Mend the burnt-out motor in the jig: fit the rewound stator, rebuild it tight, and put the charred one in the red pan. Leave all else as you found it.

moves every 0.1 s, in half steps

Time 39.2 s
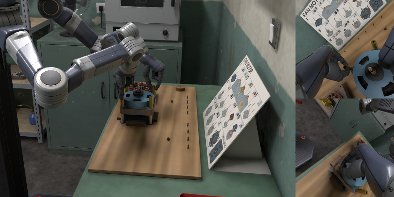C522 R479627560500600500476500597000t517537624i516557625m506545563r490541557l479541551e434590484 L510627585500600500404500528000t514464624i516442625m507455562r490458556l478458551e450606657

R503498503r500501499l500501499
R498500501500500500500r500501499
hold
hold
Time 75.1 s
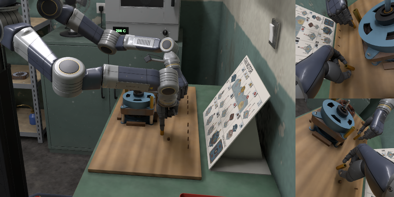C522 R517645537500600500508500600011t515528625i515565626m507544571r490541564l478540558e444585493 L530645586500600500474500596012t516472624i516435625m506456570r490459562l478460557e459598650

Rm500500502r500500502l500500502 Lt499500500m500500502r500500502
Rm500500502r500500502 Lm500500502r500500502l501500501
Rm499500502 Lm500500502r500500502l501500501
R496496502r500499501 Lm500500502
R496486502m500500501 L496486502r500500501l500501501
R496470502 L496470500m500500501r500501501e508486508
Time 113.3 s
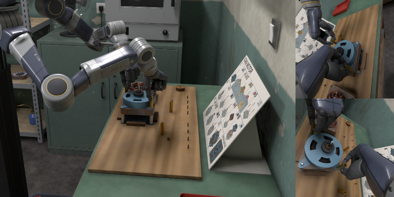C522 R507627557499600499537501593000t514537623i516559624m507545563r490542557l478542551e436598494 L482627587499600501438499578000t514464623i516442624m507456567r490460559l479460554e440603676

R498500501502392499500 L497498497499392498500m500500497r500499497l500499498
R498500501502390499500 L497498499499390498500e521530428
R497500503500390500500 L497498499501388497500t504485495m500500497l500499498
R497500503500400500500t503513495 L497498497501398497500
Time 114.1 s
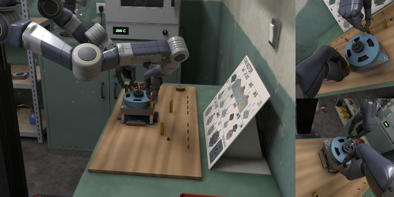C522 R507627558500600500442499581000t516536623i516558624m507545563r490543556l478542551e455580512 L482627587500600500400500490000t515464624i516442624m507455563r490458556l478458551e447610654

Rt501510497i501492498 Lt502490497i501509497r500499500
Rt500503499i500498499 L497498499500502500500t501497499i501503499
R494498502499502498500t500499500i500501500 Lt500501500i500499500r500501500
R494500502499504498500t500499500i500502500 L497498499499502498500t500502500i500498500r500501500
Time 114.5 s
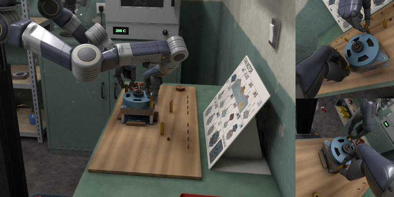C522 R507627558500600500443500582003t515534624i516559624m507545563r490543556l478542551e455580512 L482627587500600500400500491003t514465624i516440625m507455563r490458556l478458551e447610654

R496500502500514500500 L497498499499514498500t500502500
R497500499498550501500i500501500e474526455 L498500501500550500500
R497500499498588501500i500499500 L499500503501586502500
R496498500500604500500 L498498501500604500500t501502500m500501503r500501502l500501502e471476589
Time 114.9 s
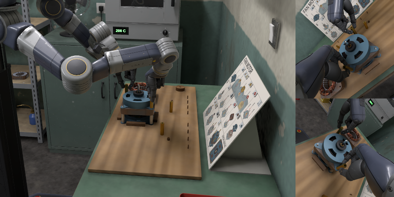C522 R507627558499600499486501599004t515533624i516560624m507545563r490543556l478542551e449587503 L482627587499600501407499536005t514467624i516439625m507455563r490459556l478458551e443609664

R497498499501608497500 L496496502498610501500i500499500m500502503r500501504l501502503
R497498499501608497500t501502499 L497498503498608501500m500502503
R497498499500606500500t501501499i500498499e449540472 L501498502497604499500t500501500i499498500m500502504r500500504l501502503
R497500499500602500500 L503498501498602501500t500501501i499498501r500500504l501502503
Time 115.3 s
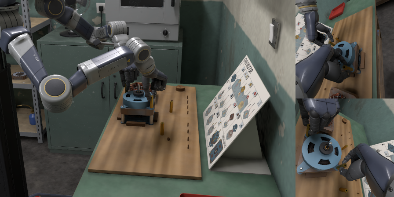C522 R507627557500600499562501579003t516535623i516560624m507545563r490543556l478542551e435598493 L482627587500600501462499593006t515469624i515437625m507458568r490460561l479461555e442600678

R497500499502600499500t499498502i499503501m500499508r500498507l501498506 L502498499498602501500t500499501i500500501m499499507r500500506l500500505
R497498499502602499500t499500501i499504501m500499511r500498510l501497508 L499498498498602501500t500496500i500503500r500500504
R497498499500600500500t499502501 L497498499498600501500t500495500i500506500
R498498501499570498500t500504499i501495499r500500503l500500503 L497496499498570501500t500498499i500502499
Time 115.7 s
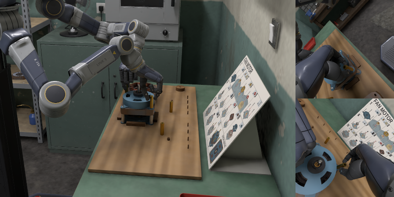C522 R507627558500600501599500517004t515535624i515564625m507543573r490540566l479539559e432604497 L482627587500600500535500594003t515467625i516440626m506457574r490460566l479461559e452592673

R498498501497532499500t501510497i502488497m500500499r500500498l500501499 L497498499498530501500t501493498i501506498m500500499r500500499l500500499
R497500499498508501500t500499500i500497500m500500501r499500500l500500501 Lt501487496i502511496m500500497r500500497l500500497
R497500499500496500500t500502500i500499500r500500501e504492494 L497498499500496500500t501489497i502509497l501500497
R496500500499462503500t501509497i501493498m500500499r500500499l500500499 L497498499502462499500t501488496i501509497m500500497r500500497
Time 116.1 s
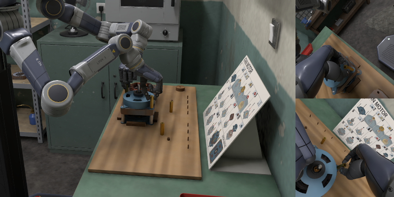C522 R507627558500600500599500515001t515536624i515561625m507543574r490540566l479539560e433604498 L482627587500600500536500593001t515465624i517443624m506456571r490460563l479461557e454592671

R497500499499420503500t501516494i502487495m500500497r500500497l501500497 L497500499502420499500i501509497m500500497r500500497l501499498e457520541
R497500499500400500500i502485495m500500497 L496500500500400500500t502487496i502510497m500500497l500500498
R498498501502398499500t501514495m500500497r500500497l501501497 L496498500499400498500t502486496i502512496m500500497r500500497l500500498
R500498500503400501500m500500497r500500497 L497500499499400498500t503484495i502514495m500500497l500500498
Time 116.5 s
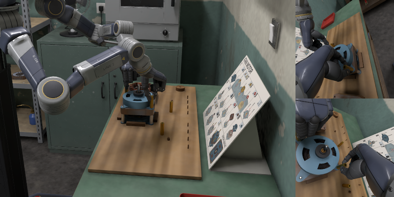C522 R507627557499600499571501571000t514538623i516560625m507544571r490540562l479539556e433599492 L482627587500600501474499596000t514464624i517442625m506456568r490460560l479460554e444597679

R500498500503400501500m500500497l500500498 L497500499500400500500m500500497r500499497l500499498
R498498501502398499500t503514495m500500497r500500497l500500498 L497500499500398500500t503483494i502514494m500500497l500499498
R499500503502394499500 L497500499500394500500m500500497r500499498l500499498
R497500503502390499500t502515495m500500497r500501497l500501498 L497498499502392499500e530530417
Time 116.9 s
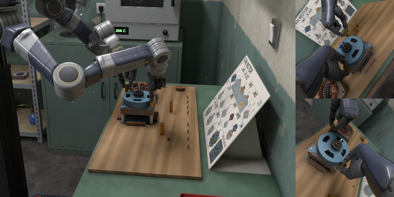C522 R507627557500600499490501599000t515537624i516559625m507544567r490540559l479540553e444590498 L482627587499600499409500541000t514464624i516442625m506456564r490459557l478459552e442605671

R497498503500390500500 L497500499502390499500m500499498r499499499l500499499
R495498504500412500500t501509497i501493497m500500499r500500499 L497498499502410499500t502491497i501508497m500499500r500499500e537510414
R495498504500456500500t500501500i500499500m500500502r500499501l500499501 L497498499502456499500t500499500i500501500m500500501r500500501l500500501
R494498502t500500499i500502500m500500502 Lt501501500i500499500l500501501
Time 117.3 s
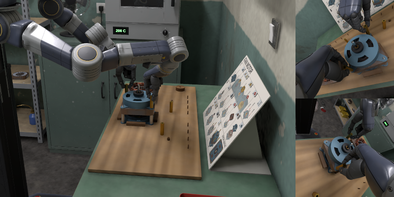C522 R507627558500600500443500582002t516535625i516559625m507544566r490540558l478540553e455579511 L482627587500600499400500491002t513466624i516442625m506455564r490458557l478458552e448608656

R494498501500502500500t499499499i499504500r500500501 L496498502502502499500t501502500i500497500r500501500
R496500500500524500500 L498500501502522499500t501503500i500497500
R497502499497564499500i500501500e466536441 L498500501503562501500
R497502499497594499500 L498500501501594502500t500502500m500500502r500500502l501500501
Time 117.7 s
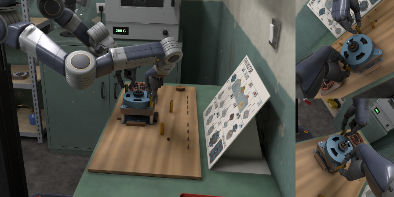C522 R507627558500600499472501596005t515533624i516562624m507544567r490540559l478539553e451583505 L482627587499600501403499523006t514468624i516438625m506456564r490459557l478459552e446607661

R496498500500606500500 L496498502500608500500t501502500m500502504r500501504l500500503e467472590
R497496499502608499500t501501500 L496498502499608498500i499499500m500502505l500501503
R497498499501604497500 L496500502498604501500i499499500m500500507r500500506
R498500501499600498500e450554489 L498500501498602501500r500499504l500500502
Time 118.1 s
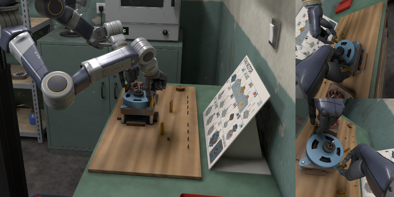C522 R507627557500600499549501587004t515534624i516562624m507544567r490540559l478539553e437596492 L481627587500600501449499586008t515470624i515437625m506457571r490460563l478460555e442600678

R498500501500600500500 L503498501498600501500i500499500r500499503
R497500499500600500500t500501501i500499501m499500507r500500507l501500506 L503496501498600501500t500496500i500503500m500499502r500500502l501501504
R497498499500602500500t500502501 L499496498498602501500t500495500
R497498499500596500500t499503500i499502500l500500505 L497498499498596501500i500504500
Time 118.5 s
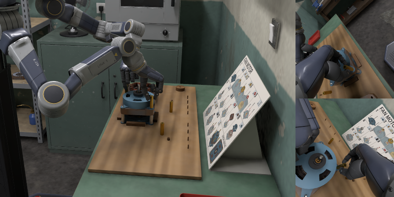C522 R507627558500600500596500529003t516535625i516562626m506544573r490540565l479539559e431604496 L482627587500600501522499597004t515467624i515439625m507456574r490460566l479461559e450592676

R497500499499560498500t499505500m500500502 L497498499498560501500i500504500
R497500499497522499500t500503500 L497498499498522501500t500501500i500504500
R497500499498504501500t501506498i501493499m500500499l500500499 Lt500498500i500501500
Rt501511496i502487497m500500497r500500497l501500497 Lt501491498i501506498m500500499r500500499l500500499
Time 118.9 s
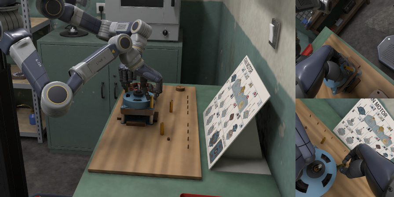C522 R507627557500600500599500511000t515537624i515561625m506544573r490540565l479539559e432606499 L482627587500600500540500592003t514467625i516441626m507456574r490460566l479461559e454590672

Rt501513495i502486496m500500497 Lt502484495i502511495m500500497r500500497l500500497
Rt501513495m500500497r500500497l501500497 Lt503482493i503515494l501500497
Rt501515495i502487496m500500497r500500497 Lm500500497r500500497
R498500501m500500497l500500498 L499500498t502483494m500500497r500500497l501499498
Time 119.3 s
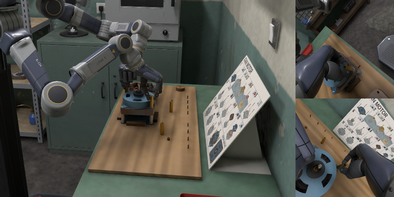C522 R507627557500600500599500511000t515538624i516559625m506544569r491540561l479539556e433606499 L482627587500600500540500592000t515464624i517443625m507456570r491460563l479461556e454590672

Rt501515494i502487495m500500497r500500497l500500498 Lm500500497l500500498
Rt501516494i502486495m500500497l500501498 Lm500500497r499500497l500500498
Rt502516494m500500497r500501497l500501498 Lm500500497l500500498
Rm500500497l500501498 Lm500500497r500499497l500499498
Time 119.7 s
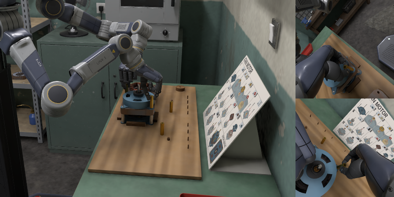C522 R507627558500600500599500511000t515538624i516559625m507544566r491541558l479540553e433605499 L482627587500600500540500592000t515465624i517443625m507456566r490460559l479460553e454590672

R497500499500476500500t502517494m500500497r499501498l500501498 L498498501502476499500
R498500501501434502500 L498500501502434499500t503483494m500500497r500499498l500499498e466512537
R498500501501406502500 L497500499500406500500t502486496i501512496
R498500501500400500500i503485495m500501499r500502499l500501499 L497500499500400500500t502488496i500510496m500499498r499499498l500499499e447548519
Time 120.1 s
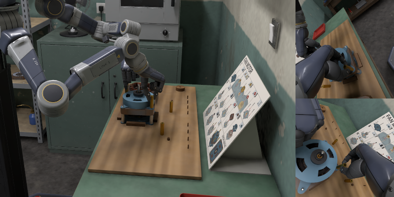C522 R507627557499600499580501559000t514538624i516559625m507544563r490541557l478541551e432603494 L482627587500600501489499599000t515465624i516443625m507456563r490459557l478459551e448593678

R498500501502400499500 L497500499500400500500t502485495i501513495
R500502500502400499500 L498500501500400500500t503483494i502514495r500498499
R500502500500400500500 L497500499500400500500
R498502501500396500500t504515494 L497500499502396499500
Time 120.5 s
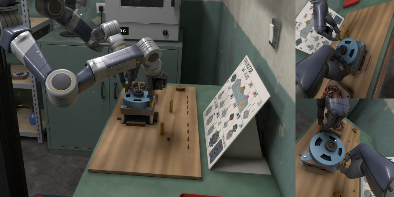C522 R507627558500600499517501599000t514538624i517560625m507545563r490543556l478542551e439595495 L482627587499600500423500564000t516464624i516442625m507455563r490457556l478458551e441603676

R496502502501390502500 L499500498502392499500i503516494
R496502502501388502500 L500500500502390499500
R496500502500400500500 L498500501502400499500e541508408
R496496500500442500500 L496496502502440499500
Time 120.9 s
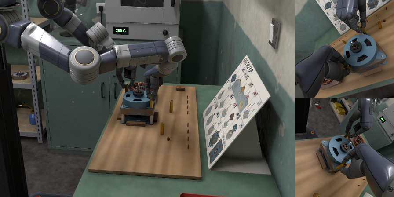C522 R508627558500600501445500584000t515538624i517560625m507545563r490543556l478542551e454581510 L482627587500600499400500494000t516464624i516442625m507455563r490457556l478458551e447609658

R496494500498480501500 L496492502502480499500
R494488501 L496490500
R494484501 L496486500t500490497i501511496
R496482500 L497482499t500494498i501507498
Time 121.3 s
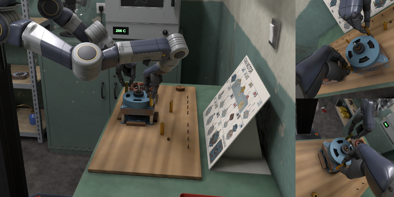C522 R507625558500600500442500581000t515538624i517560625m507545563r490543556l478542551e455579512 L482625587500600499400500491000t516464624i516442625m507455563r490457556l478458551e449608655

R497480499 L498480501
R497480499t504515495i501484494 L498480501i501507498m500500501
R498482501 L498482501
R496488502
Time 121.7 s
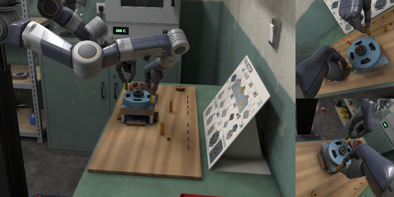C522 R507620558500600500442500582000t517538624i516560625m507545563r490543556l478542551e456577512 L482620587500600500400500491001t516464624i516442625m507455563r490457556l478458551e451606654

hold
hold
R499500498500502500500 L498498501
R504500498500508500500 L508498508e504492509
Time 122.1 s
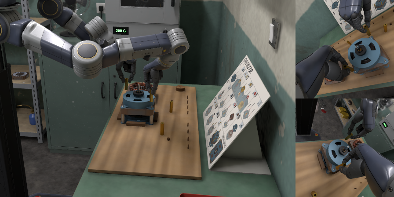C522 R507620558500600500443500582000t517538624i516560625m507545563r490543556l478542551e456577512 L482620587500600500400500491001t516464624i516442625m507455563r490457556l478458551e451606653

R510498498500518500500e497496493 L521498517
R517496495500534500500e497498482 L540496531
R527496493500548500500 L557494541500504500500t499494498r500500501
R534498492500556500500 L572494545500514500500
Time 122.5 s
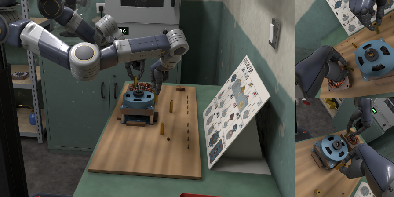C522 R513620557499600500469500595000t517538624i516560625m507545563r490543556l478542551e454578508 L493620594500600500400500494001t516465624i516442625m507455563r490457556l478458551e450604660

R537496490499560498500 L582496543500524500500t499493498i501508497
R538496492501564497500 L588496536499536498500e496476545
R538498492501564497500 L589500529499546498500t500491497i501510496r500500499
R537508490500562500500t501515495 L586514524499548498500t501488496i502511496
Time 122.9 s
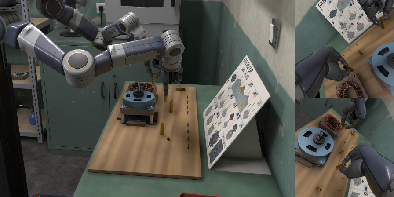C522 R522620555500600500517500599000t517538624i516560625m507545563r490543556l478542551e451582503 L513620602499600500403499523001t515465624i516442625m507455563r490457556l478458551e449600669

R535526491500558500500e486516487 L577532517499546498500t501487496i502512496m500500499
R522556495499540498500e484526494 L549560512499532498500t501485495i502514495
R509580496499520498500e485536506 L521580504499514498500t502484494i503515494
R499580498e488534514 L504578498i503516494
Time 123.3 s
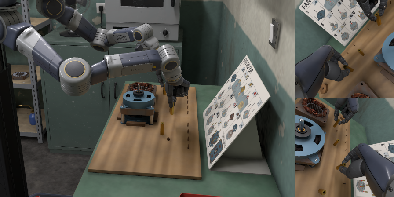C522 R527634554499600500542501591000t516538624i516560625m507545563r490543556l478542551e447588501 L523634604499600500409499541000t514464624i517442625m507455563r490457556l478458551e447601671

R496566500e493524514 L497562499499502498500
R496544500 L496542500
R496528500 L496528500t502490497i501511496
R498518501 L497520499t502494499i500507498
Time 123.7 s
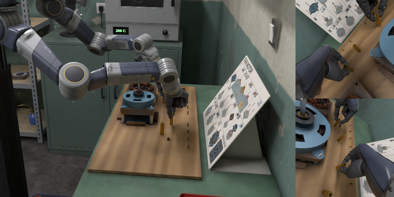C522 R527643554500600500541501591000t516538624i516560625m507545563r490543556l478542551e446592503 L522643604500600500409500542000t514464624i516442625m507455562r490457556l478458551e443605670

R498516501 L497516499
R497508499 L497508499i501506498m500500501
R496502500t501511496i502488496 Lt501495498i501505498
Rt500504499i500496499 Lt500498499i500502499m499500500
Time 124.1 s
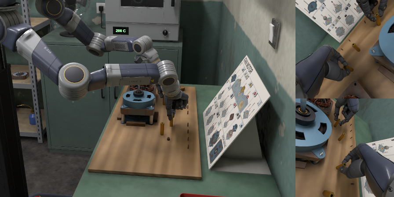C522 R527645554500600500541500591000t516538624i516560625m507545563r490543556l478542551e446593504 L522645604500600500409500541002t515465624i516442625m507455563r490457556l478458551e443606669

Rt500499500i500501500 Lt500501500i500499500m500500499
Rt501498500i500502500 Lt500502500i500498500
Rt501497500i500503500 Lt500503500i499497500
Rt500496500i499504500 Lt500504500i499496500
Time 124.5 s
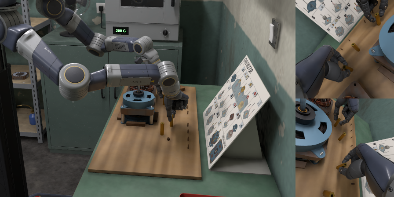C522 R527645554500600500541501591004t517534625i516563625m507545563r490543556l478542551e446593504 L522645604500600500409500542006t515468624i515439625m507455562r490457556l478458551e443606669

Rt499493500i499504500m500499505r500500503l500498504 Lt500504500i499495500m500501505r500502503l500500503
R497498499i500502500m500499504r500499504l500499503 Lm500501504r500503504l500501503
Rm500499507r500498507l501498506 Lm499501507r500502506l501502506
Rt499499500r500499504l500500503 Lm499500504l500501503
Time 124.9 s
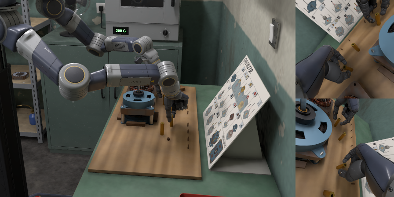C522 R527645554500600500541501591011t516528625i515566625m507543569r490541562l478540556e446593504 L522645604500600500409500542011t514471624i515434625m506456568r490460562l479460556e443606669

Rm500501504r500501503l500500503 Lm500500502l500500503
Rm500500502r500500502l500500502 Lm500500502r500500502l500500502
Rm499500502 Lr500500502
Rm499500502 Lm500500502r500500502
Rm500500502r500499501l501500501 Lm500500502r500500502l500500501
Rm500500502 Lm500500502
Rr500499501l500499501 Lm500500502
Rr500500501l500499501 Lm500500502l501501501
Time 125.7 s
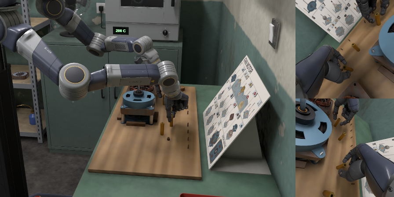C522 R527645554500600500541500591011t515528625i515566625m506543574r490540565l479540559e446593504 L522645604500600500409500542011t515471624i515434625m506457573r490460566l478460559e443606669

R496496500
hold
hold
L497498499
hold
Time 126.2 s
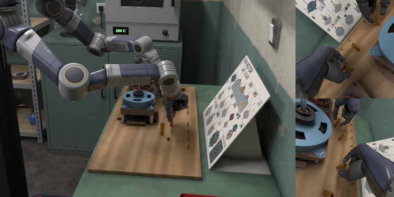C522 R526645554500600500541500591011t515528625i515566625m506543574r490540566l479539560e446593504 L522645604500600500409500541011t515471624i515434625m507457574r490460566l479461560e443606669

R497492499 L497492499
R497476499 L497480499
R498452501 L498462501
R498428501 L498442501e521474508
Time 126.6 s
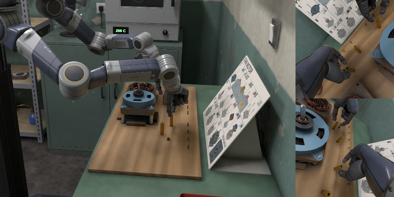C522 R527638554500600500541500591011t515528625i515566625m506543574r490540566l479539560e446591503 L522639604500600500409500541011t515471624i515434625m507457574r490460566l479461560e444605670

R492410501500504500500 L496426500e526466510
R483402507500506500500 L492414501e527462508
R465412520500512500500t500492500i500508500 L479416507e518468512
R439436535500522500500t500483500i500516500 L459426516e502480521
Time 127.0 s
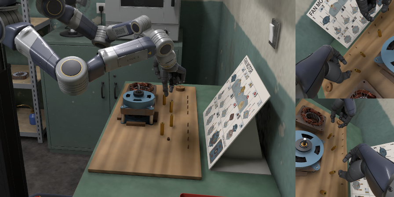C522 R521618557500600499548500588018t515524625i516571626m506544574r490540566l479539560e446586498 L519622605500600500409500542011t515471624i515434625m507457574r490460566l479461560e448598672

R418464547501530502500t500482500i499518500 L437448525e481496528
R409484552501534502500 L422474532e462514532
R411494552500534500500e476522484 L418496533e449524529
R417498549500532500500i500501500e484518494 L426504530
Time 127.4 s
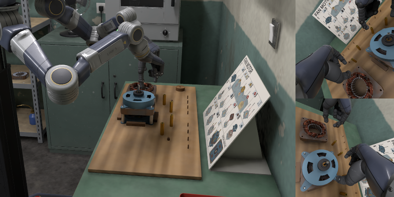C522 R502615568501600499569500573041t515509625i515585626m506543574r490540566l479539560e440591492 L503616612501600500409501541011t515471624i515434625m507457574r490460566l479461560e440600679

R432500540501524502500 L440506524
R455502526501516502500 L461506515
R477500512501510502500 L477502508
R491500504 L490500502
